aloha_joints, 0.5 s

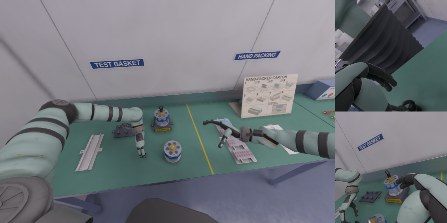R joints 84 64 -109 100 -135 -39 -51, 440 -83 224, -45 82 -34, 88 48 0, 81, tips 12 -24 95, 18 103 95, 3 104 97. L joints 69 60 -95 87 157 -88 -97, 356 239 65, -12 -8 -99, 82 56 -14, 37, tips 13 -14 104, 20 -64 106, 6 -64 105. Torso joints 306. Base. Camera 110 22 640, 70 19 -69, 25 -97 -2
[1.204, 1.043, -1.653, 1.519, 2.744, -1.540, -1.693, 0.46, 0.013, -0.014, 0.104, 0.020, -0.064, 0.106, 0.006, -0.064, 0.105, 1.464, 1.118, -1.909, 1.752, -2.361, -0.676, -0.895, 1.00, 0.012, -0.024, 0.095, 0.018, 0.103, 0.095, 0.003, 0.104, 0.097, 0.306, 0.000, 0.000, 0.000]

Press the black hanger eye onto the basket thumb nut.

[1.123, 0.985, -1.604, 1.435, 2.698, -1.550, -1.714, 0.29, 0.013, -0.022, 0.104, 0.020, -0.058, 0.105, 0.006, -0.058, 0.105, 1.464, 1.119, -1.909, 1.753, -2.361, -0.675, -0.896, 1.00, 0.012, -0.024, 0.095, 0.018, 0.103, 0.095, 0.003, 0.104, 0.097, 0.306, 0.000, 0.000, 0.000]
